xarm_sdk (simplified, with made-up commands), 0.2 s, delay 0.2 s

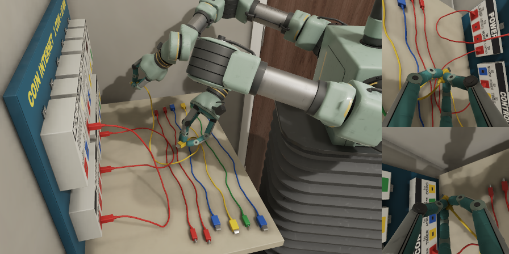R 669 -181 1016, 68 -30 -67, -61 27 -75, 7, tips 0 -4 144, 15 7 145, -14 5 145. L 472 48 958, 49 57 -66, 44 49 76, 7, tips 0 3 144, 14 -6 146, -14 -5 146. Base. Camera 377 744 1504, 9 -81 -58, -99 -11 0
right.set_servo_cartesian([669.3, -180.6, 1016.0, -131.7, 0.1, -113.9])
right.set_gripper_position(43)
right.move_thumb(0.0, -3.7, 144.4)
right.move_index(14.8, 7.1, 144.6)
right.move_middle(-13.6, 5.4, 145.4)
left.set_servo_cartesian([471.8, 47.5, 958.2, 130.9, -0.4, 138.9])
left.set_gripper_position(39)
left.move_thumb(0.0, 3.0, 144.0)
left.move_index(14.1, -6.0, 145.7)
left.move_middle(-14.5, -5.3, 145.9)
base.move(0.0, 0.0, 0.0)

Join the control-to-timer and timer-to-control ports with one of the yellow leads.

right.set_servo_cartesian([668.4, -162.6, 1071.2, -130.1, 0.0, -94.6])
right.set_gripper_position(0)
right.move_thumb(0.0, 1.3, 142.2)
right.move_index(-1.5, 2.0, 135.7)
right.move_middle(4.5, 0.4, 136.4)
left.set_servo_cartesian([526.6, -63.8, 971.1, 129.2, -0.2, 118.2])
left.set_gripper_position(0)
left.move_thumb(0.0, -3.7, 140.1)
left.move_index(-1.2, 0.5, 137.4)
left.move_middle(1.8, 1.2, 137.0)
base.move(0.1, -0.2, 0.0)
